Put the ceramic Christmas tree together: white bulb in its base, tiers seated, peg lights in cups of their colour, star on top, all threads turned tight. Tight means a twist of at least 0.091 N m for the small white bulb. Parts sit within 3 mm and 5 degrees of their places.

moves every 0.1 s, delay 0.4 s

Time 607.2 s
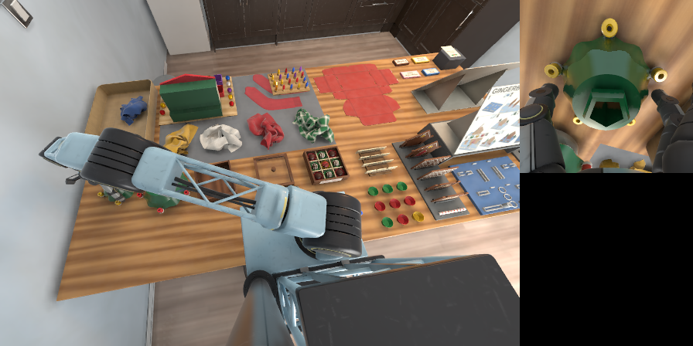C565 R329708329499600501449499586143t500414677i530624658m500581679r470624658e427588292

Rt500504500m500497500
Rt500507500m500493500
Rt500510500m500490500r500503497
Rt500510500m500490500
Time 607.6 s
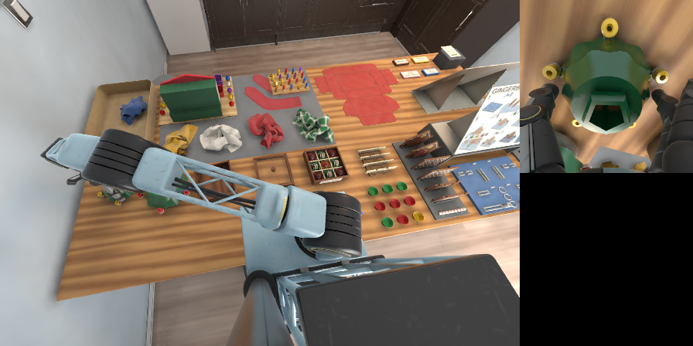C565 R329708329499600501449499586149t500413676i530623658m500585678r470621660e427588292

Rt500508500m500490500
Rt500502500m500499500
Rt500504502i500496503m500486502r500501499
Rt500513504i500493506m500472503r500498502
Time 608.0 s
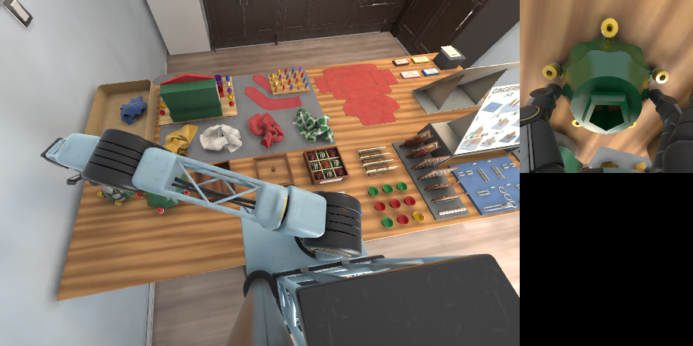C565 R329708329499600501449499586132t500421676i530624657m500576679r470622660e427588292

Rt500520504i500493506m500463501r500494505
R501500499501500500500t500521504i500492506m500466501r500492506
Rt500525502i500492506m500464499r500492506
Ri500492506r500493505
